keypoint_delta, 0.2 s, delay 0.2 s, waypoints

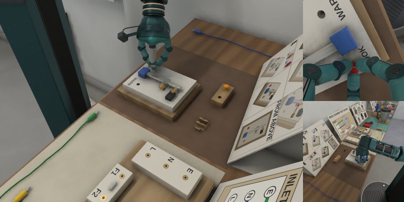R -10 523 674, -1 100 0, 10 0 99, 8, tips 0 -11 151, 11 6 152, -12 7 152. Base. Camera 586, -3 71 70, 100 4 0

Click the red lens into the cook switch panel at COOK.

R499507500502501509500501492t500511494i487493493m514491492 B501500500
